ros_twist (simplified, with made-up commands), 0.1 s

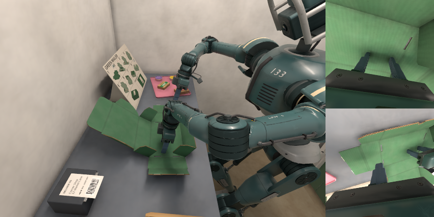R 426 -178 119, 28 25 -92, -9 97 24, 0. L 487 42 16, 19 0 -98, -1 100 0, 55. Base. Camera 505 595 615, -2 -81 -58, -100 1 2

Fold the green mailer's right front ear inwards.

right_twist: {linear: {x: -0.179, y: -0.052, z: -0.053}, angular: {x: -0.11, y: 0.26, z: -0.08}}
right_gripper: {position: 0.000}
left_twist: {linear: {x: 0.000, y: 0.000, z: 0.000}, angular: {x: 0.00, y: 0.00, z: 0.00}}
left_gripper: {position: 0.055}
cmd_vel: {linear: {x: 0.000, y: 0.000}, angular: {z: 0.00}}
